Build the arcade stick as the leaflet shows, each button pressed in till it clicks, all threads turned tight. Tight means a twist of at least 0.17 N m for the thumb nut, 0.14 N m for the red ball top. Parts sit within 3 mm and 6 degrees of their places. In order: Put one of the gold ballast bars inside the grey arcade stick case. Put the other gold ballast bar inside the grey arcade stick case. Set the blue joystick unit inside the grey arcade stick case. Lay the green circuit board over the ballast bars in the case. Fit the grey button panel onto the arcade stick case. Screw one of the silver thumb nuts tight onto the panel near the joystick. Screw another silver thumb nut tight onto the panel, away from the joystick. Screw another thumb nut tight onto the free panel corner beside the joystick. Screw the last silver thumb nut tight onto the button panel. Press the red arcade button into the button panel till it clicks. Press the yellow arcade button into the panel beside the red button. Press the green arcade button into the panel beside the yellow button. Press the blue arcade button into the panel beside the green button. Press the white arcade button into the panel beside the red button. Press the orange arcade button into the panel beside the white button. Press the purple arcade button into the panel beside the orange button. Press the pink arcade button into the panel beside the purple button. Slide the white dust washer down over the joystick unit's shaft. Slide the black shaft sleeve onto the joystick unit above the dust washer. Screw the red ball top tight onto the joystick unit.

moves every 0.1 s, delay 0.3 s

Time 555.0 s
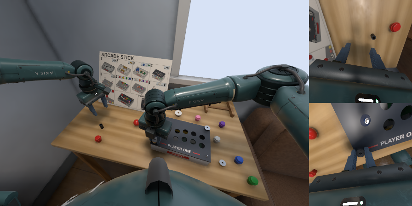C544 R500612309500600500586500448023e574541308 L432607347499600499448499415054e391524291

hold
R500500500500476500512
R500500501500452500500e498493501
R500500501500441500500 Le500500500
R500500500500441500500
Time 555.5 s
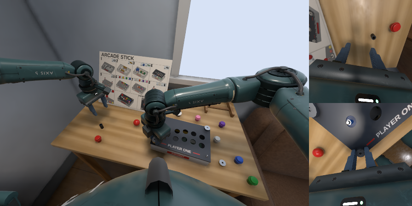C544 R500612309500600500565500424023e574542308 L432607347499600499448499415054e391524291

R500499499500440500500
R500502499500441499500
R499500500500440500500
R499500500500440500500
R500500500500441500500
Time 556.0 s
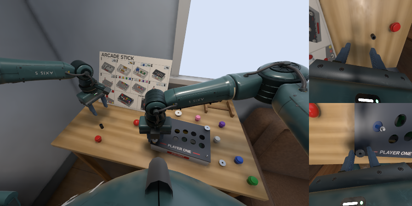C544 R500612309500600500600500498035e574539308 L432607347499600499448499415054e391524291

R500500500500440500500
R500500500500441500500
R500500500500440500500
R500500500500440500500
R499500500500440499500
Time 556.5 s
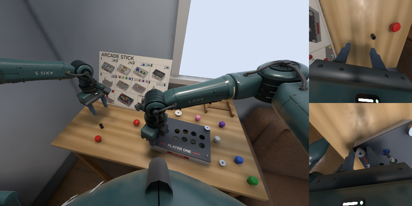C544 R500612309500600500550500587035e573538308 L432607347499600499448499415054e391524291

R500500500500440499500e498495501
R500499500500440500500 Le500500500
R500500500500441500500
R500501499500441500500
R500499499500440500500e499494500
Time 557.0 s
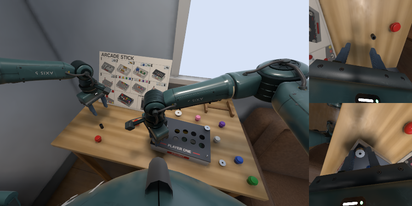C544 R500612309500600500439500579035e573537308 L432607347499600499448499415054e391524291

R501500499500441500500
R500500500500441499500
R500500501500441499500
R500500500500441499500
R501500500500448500484
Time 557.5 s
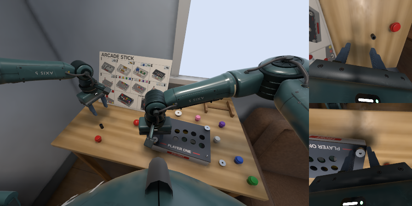C544 R500612308500600500401500486035e573535308 L432607347499600499448499415054e391524291

R500500500500488500500
R500500500500530500500
R499500500500554500500e500499500
R499500500500559500500
R499500500500560500493
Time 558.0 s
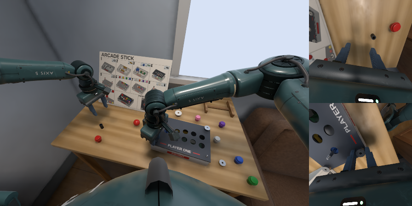C544 R500612309500600500445500416026e573535308 L432607347499600499448499415054e391524291

R499500501500561501504
R499500501500561501500
R499500501500560500500
R499500501501559500500
R499500501501560500500
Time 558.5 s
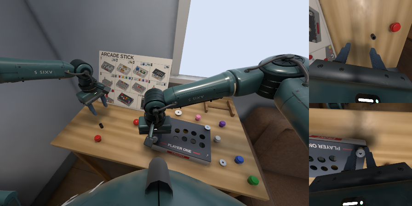C544 R500611308500600500400500506024e573535308 L432606347499600499448499415054e391524291

R499500501501559501500e500500500
R500500501500560501500
R500500501501560501500
R500500501501561500500
R500500501500559500500
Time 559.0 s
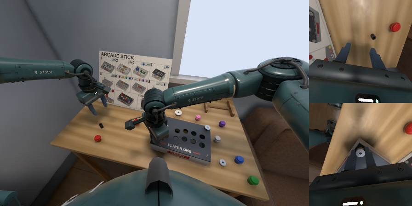C544 R500611309501600500457500590024e573536308 L432606347499600499448499415054e391524291

R500500501500560500500
R500500501501560500500e501501500
R500500501501560500500
R500500501501560500500
R501500501500560500500
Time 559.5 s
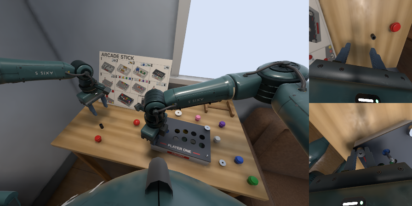C544 R500612309500600500558500582024e573539308 L432607347499600499448499415054e391524291

R501500501500559500500e500500500
R501500501500560500500
R501500500501560500500
R501500500501556500500
R501500500500536500500
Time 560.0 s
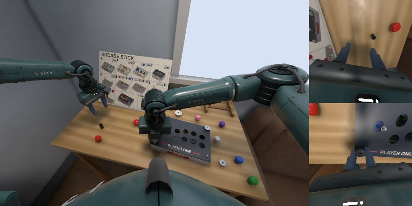C544 R500612309500600500599500489024e574540308 L432607347499600499448499415054e391524291

hold
hold
R500500500500500499500
hold
hold
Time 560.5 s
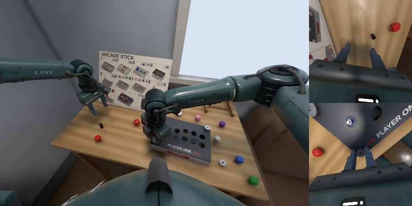C544 R500611309500600500566500424024e574541308 L432606347499600499448499415054e391524291

R500500500500476500511
R500500500500453500500
R500500500500441500500
R500500500500441500500
R500500500500440499500e497493501
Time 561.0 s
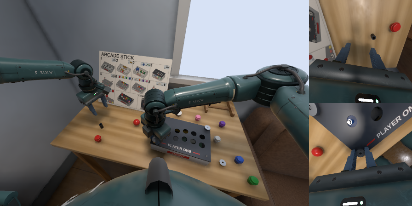C544 R500611309500600500573500432028e574540308 L432606347499600499448499415054e391524291

R500500500500440499500
R499500500500440500500
R500500500499440500500
R500500500500441500500
R500500500500440500500
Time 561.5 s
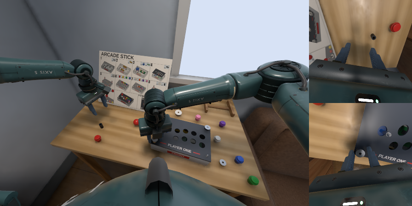C544 R500611309501600501595499530035e573538308 L432606347499600499448499415054e391524291

R499500500500440500500e498496501
R500500500500440500500
R500500500500441500500
R500501500500441499500
R500499500500441500500
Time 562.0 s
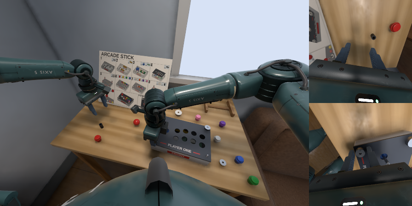C544 R500612309500600500520500598035e573537308 L432606347499600499448499415054e391524291

R500499500500441500500
R500500500500441500500
R500500499500440499500e497495500 Le500501500
R500500499500441499500
R500500500500440500500
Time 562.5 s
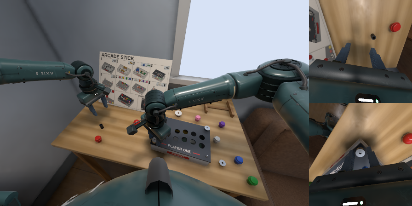C544 R500612309500600500424500566035e573537308 L432607347499600499448499415054e391524291

R500500500499441500500
R501500500500441500500
R500500500500441500500
R501500500500448500484
R500500500500487499500e499495500
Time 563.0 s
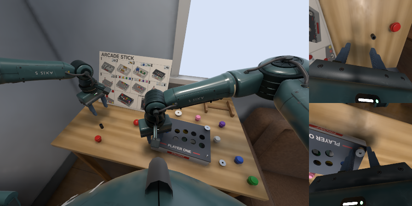C544 R500612309500600500406500465035e573535308 L432607347499600499448499415054e391524291

R500500500500531500500
R499500500500555500500
R499500500500561500500
R499500501500560500493
R499500501500560500504
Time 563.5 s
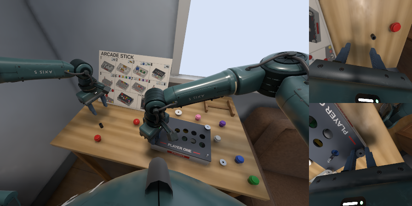C544 R500610309500600500430500429024e573533308 L432605347499600499448499415054e391524291

R499500501500560500500
R499500501500560500500
R500500501501560500500
R500500501501557500500
R500500501500544500500
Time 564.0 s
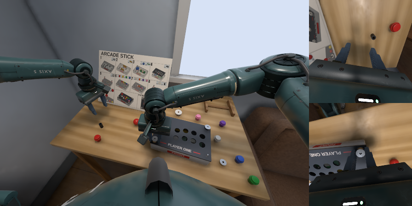C544 R500610308500600500404500528024e573534308 L432605347499600499448499415054e391524291

R500500501500529500500
R500500501500521500500
R500500501500520500500
R500500501500520500500
R500500501501522500500
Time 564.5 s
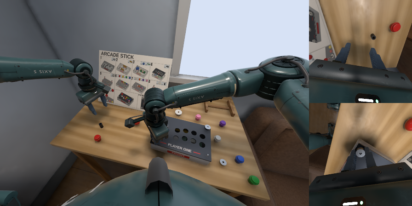C544 R500610309500600500457500590024e573535308 L432605347499600499448499415054e391524291

R500500501501535500500
R500500501501550500500
R500500501501558500500e500500501
R500500501501560500500
R501500501501559500500
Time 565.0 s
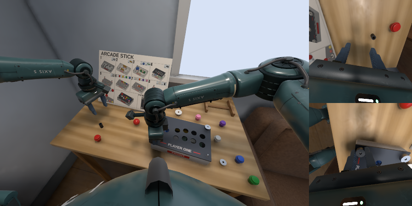C544 R500610309500600500500500600024e573536308 L432605347499600499448499415054e391524291

R501500501500560500500
R501500501500559500500
R501500501501559500500e500500500
R501500501501559500500
R501500500501559500500
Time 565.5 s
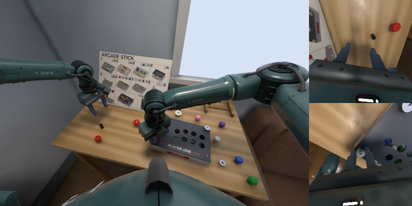C544 R500612309500600500587500550024e574539308 L432607347499600499448499415054e391524291

R501500500500561500500
R501500500500556500500
R501500500500537500500
hold
hold
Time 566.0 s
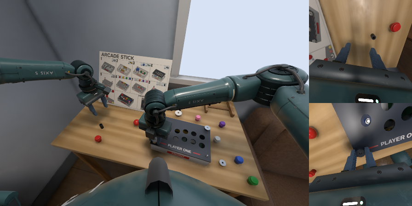C544 R500612309500600500586500449024e574541308 L432607347499600499448499415054e391524291

R500500500500500500500
hold
R500500500500496500510
R500500500500476500500
R500500500500454500500e500495500
R500500500500443500500 Le500500500
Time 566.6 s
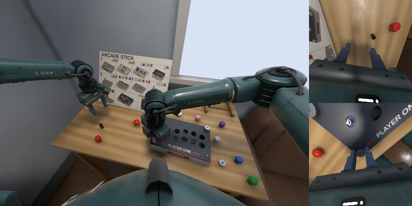C544 R500612309500600500565500424024e574542308 L432607347499600499448499415054e391524291

R500500500500441500500e497493501
R500501500500441500500
R499499501500440500500
R500500500500440500500
R500500500500440500500
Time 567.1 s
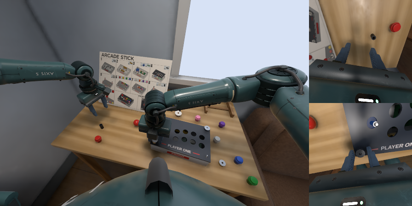C544 R500612309500600500599500488034e574540308 L432607347499600499448499415054e391524291

R500500500500440500500
R499500500500440500500e498496501
R499500500500440500500
R500500500500441500500
R500500499500440499500
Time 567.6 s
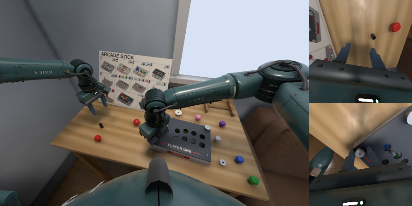C544 R500611309500600500559500581034e574538308 L432606347499600499448499415054e391524291

R500499500500440500500
R500500500500441500500
R500500500500441500500e499495500
R500500499500440500500
R500500499500440500500
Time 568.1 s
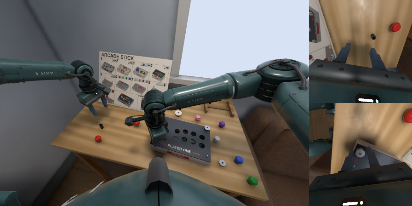C544 R500612309500600500457500590034e573537308 L432607347499600499448499415054e391524291

R501500500500441499500
R500500500500441499500
R500500500500441500500
R500500500500448500484
R501500500500487500500e499497500
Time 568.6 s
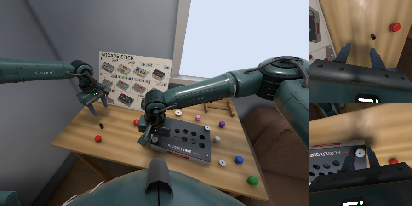C544 R500612309500600500400500507034e573536308 L432607347499600499448499415054e391524291

R500500500500531500500
R499500500500555500500
R499500500500559500500
R499500500500560500493
R499500501500560500504
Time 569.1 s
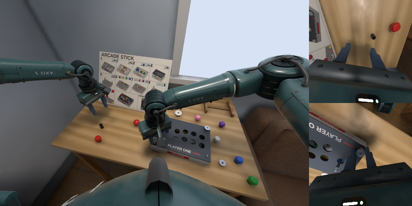C544 R500612309500600500406500465024e573535308 L432607347499600499448499415054e391524291

R499500501500560501500e499500500
R499500501500560501500
R499500501501560500500
R499500501501560500500
R499500501501560500500
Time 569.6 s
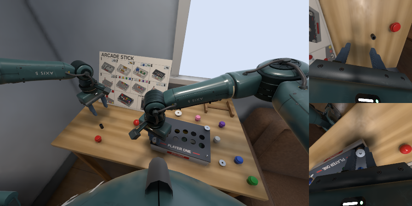C544 R500613309500600500423500564024e573537308 L432607347499600499448499415054e391524291

R500500501501560501500
R501500501500560501500e502502500
R500500500500495500504
R500500500500473499504
R500500500500481499500
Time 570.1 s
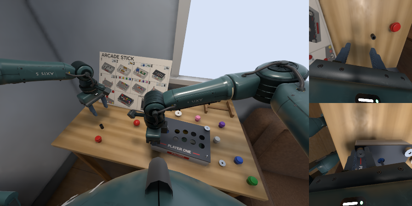C544 R500613309500600500519500598023e573539308 L432608347499600499448499415054e391525291

R500500500500498500504
hold
R500500500500499500492
R500500500500504500500
R500500500500510500500
R500500500500515500500
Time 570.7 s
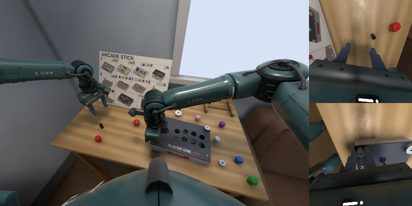C544 R500612309501600500516500599022e573537308 L432607347499600499448499415054e391524291

R500500500500516500500
R500500500500512500500
hold
hold
R500500500500502500511
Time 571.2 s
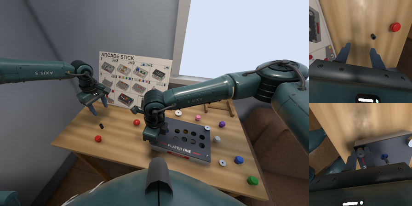C544 R500612309501600500533500595022e573538308 L432607347499600499448499415054e391524291

hold
hold
hold
hold
hold
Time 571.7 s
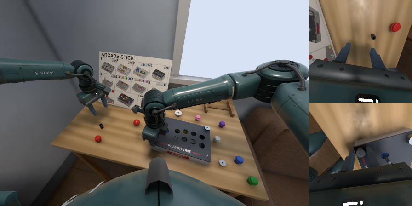C544 R500612309501600500535500593033e573538308 L432607347499600499448499415054e391524291

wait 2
R500491500
R502481500500498500500
R509477498500487500500
R519480496500475500500
R536484492500465500500
R551487490500458500507
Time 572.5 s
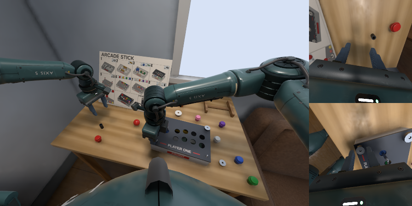C544 R500609309501600500535500594033e573536308 L432607347499600499448499415054e391524291

R559491490500455500500
R562495492499453500500
R563499496499453499500e557497461
R562504498500452499500e551499457
R561508494500452499500e548502452
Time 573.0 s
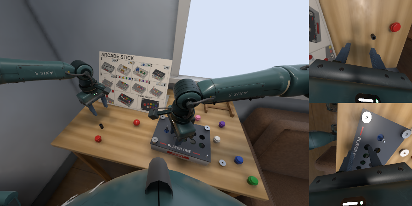C544 R523600305500600501466499594040e594531300 L432607347499600499448499415054e391524291

R559512486499452499500
R554516478500453499500
R547521473500456500500
R536526477500462500500
R525530483499469499500
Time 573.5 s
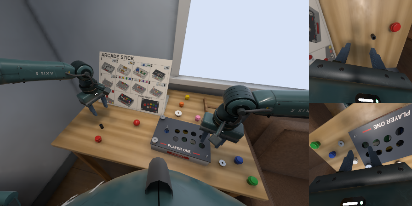C544 R554604300500600500407500537040e621532276 L432607347499600499448499415054e391524291

R513526491500479499500
R505518497500488499500
R501509499
hold
hold
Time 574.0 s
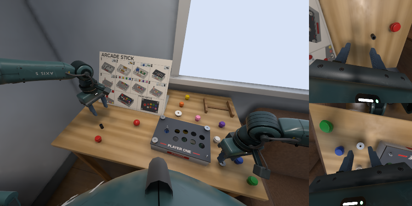C544 R568617292499600500401499483040e631539256 L432607347499600499448499415054e391524291

hold
R499508500
R499516499500501501500e498500506
R499519499e497502507
R500515500500500500471
R500510500
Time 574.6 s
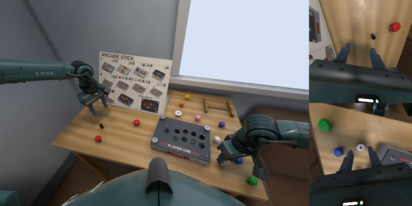C544 R568619291500600500402500481040e631540257 L432607347499600499448499415054e391524291

hold
hold
hold
hold
R500495500
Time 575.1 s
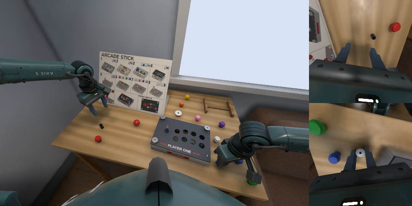C544 R568626291500600500402499481024e630541260 L432607347499600499448499415054e391524291

R499487500500499500500
R494474500500493500500
R487464501500486500500
R477460506500479500500
R469465509500476500500
R466478506500476500500
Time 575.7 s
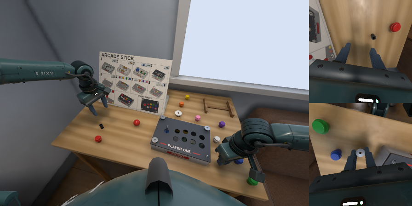C544 R567620291499600500403499478023e630539259 L432607347499600499448499415054e391524291

R468490501500479500500
R478503499500485500500
R488510499500491500500
R496509499500495501500
hold
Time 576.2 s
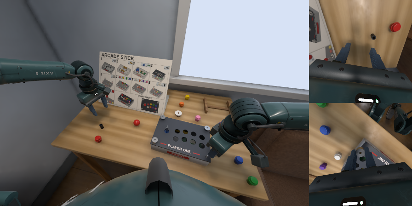C544 R553606293500600500419500442023e623534273 L432607347499600499448499415054e391524291

hold
hold
hold
hold
R500501500
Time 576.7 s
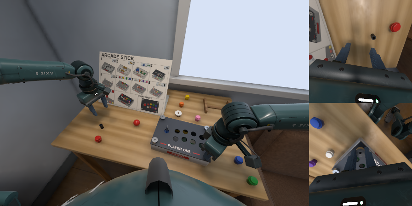C544 R550609293499600500424499435023e621535276 L432607347499600499448499415054e391524291

hold
R500502500e498496502
R500502500e498496502
R500503501e498499502
R500504500e499502501
R500503500e498503501
R500504500
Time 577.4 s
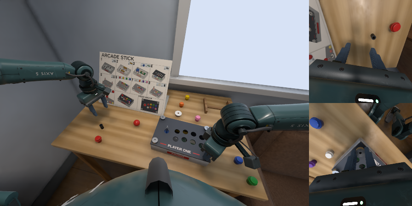C544 R550610293500600500424499435023e621534277 L432607347499600499448499415054e391524291

R500503500
R500503500
R500503500
hold
R500500500
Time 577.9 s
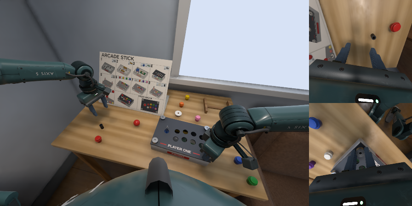C544 R549612293500600500424500435022e621535277 L432607347499600499448499415054e391525291

hold
hold
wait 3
R500500500500523500505
R500500500500546500500
R500500500500557500500
